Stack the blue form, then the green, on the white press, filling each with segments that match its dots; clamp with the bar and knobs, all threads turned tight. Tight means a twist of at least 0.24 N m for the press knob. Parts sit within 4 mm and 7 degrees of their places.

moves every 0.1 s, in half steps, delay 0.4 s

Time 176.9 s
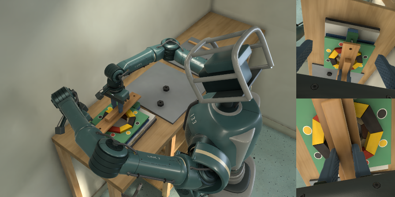C544 R466751486500600500417500556023e525699533 L441724437517596523419500559110e476666363

R501514502
R501516502502502499500
R500512500
R500508500
R500508500
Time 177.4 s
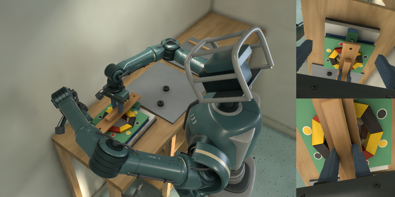C544 R466751486500600500417500556023e525700533 L441724437517596523419500559110e476666363

R500506500
R500506500
hold
hold
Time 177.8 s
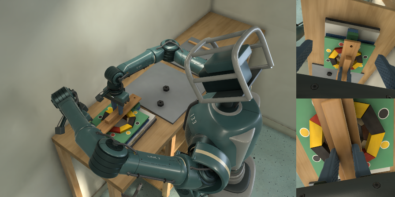C544 R466754486501600500418500557023e525701533 L441724437517596523419500559110e476666363

hold
R500504500
R500510500
R500516500
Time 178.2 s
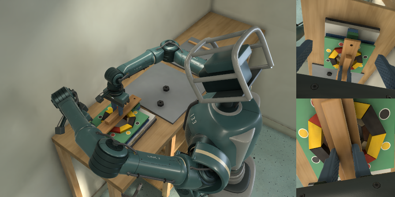C544 R466755486501600500418500557023e524701533 L441724437517596523419500559110e476666363

R500516500
R500510500
R499506498
R500502500
R502504503
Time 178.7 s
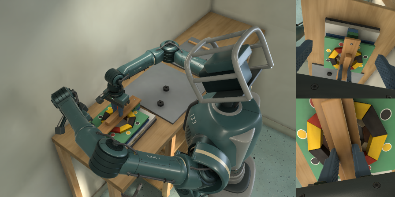C544 R466757486501600500418500557023e524702533 L441724437517596523419500559110e476666363

R504504502
R503504501
R500502500
R497500502
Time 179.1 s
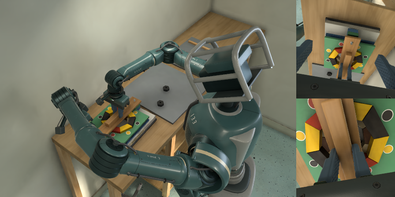C544 R466759486500600500418500557023e524703533 L441724437517596523419500559110e476666363

R498500501
hold
hold
hold
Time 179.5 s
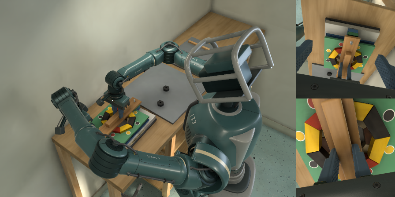C544 R466760486501600500418500557023e525704533 L441724437517596523419500559110e476666363

R501500502
R501502502
hold
R500502500
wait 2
R501502502500500500523 L497504495497496499460
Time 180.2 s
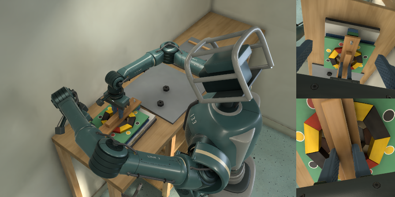C544 R466760486501600500418500557023e525704533 L441724437517596523419500559110e476666363

R501500502 L493508486494488499460e495508493
R500488500 L486514473490476500460e495512486
R499472498500500500508 L478520461486464500460e498512482
R503446501 L471528447480448499460e497514478
R508430504 L465534434477438501464e498516475
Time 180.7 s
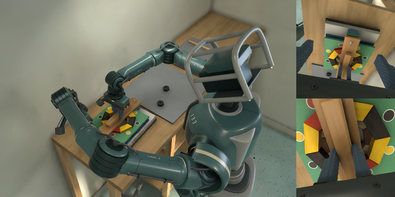C544 R466760486500600501418500557029e524704533 L441725436516596522418501557103e476666363

R519436514500504500500 L463536428476432504500e497520471
R534462528500506500500 L463534431478434507500e500514476
R555492545500508500500 L468530442481442508500
R571514558500510500500 L476524454486454507500
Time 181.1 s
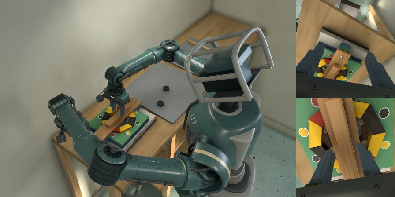C544 R467752487500600501418500557041e525701533 L436730426511598515405506529067e475669359

R587522571499514498500 L483514468491468504500
R598520576499516498500 L489508481495480503500e498506494
R599522578500516500500 L494504492497492502500e497508495
R598530576500514500500
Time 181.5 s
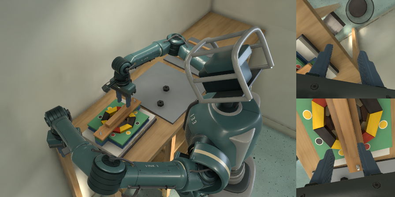C544 R475746493500600501421499561041e531697539 L429737413502600504401503484045e475671354

R594548574499512498500
R586562570501512497500
R574566559502510499500
R558560545500508500500
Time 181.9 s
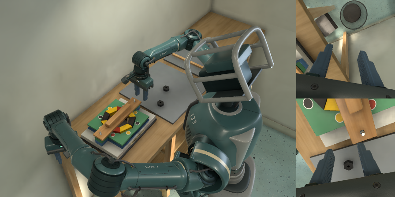C544 R495751509499600500428499569041e552700554 L427738409500600500404500472045e475672353

R540546531500506500500
R524528517
R510514508
R502504503
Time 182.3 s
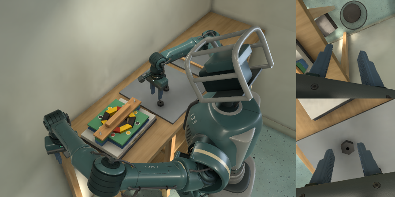C544 R513763523500600500434500575041e575705560 L427738409500600500404500472045e475672353

hold
hold
R500512500
R500526500
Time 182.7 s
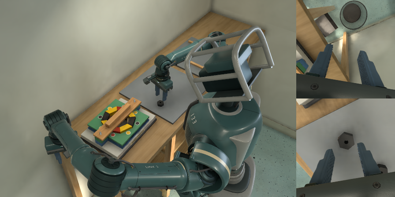C544 R517769526500600500435500576041e584707561 L427738409500600500404500472045e475672353

R500542500
R500548500
R498544501
R498534501e493502500
R500520500
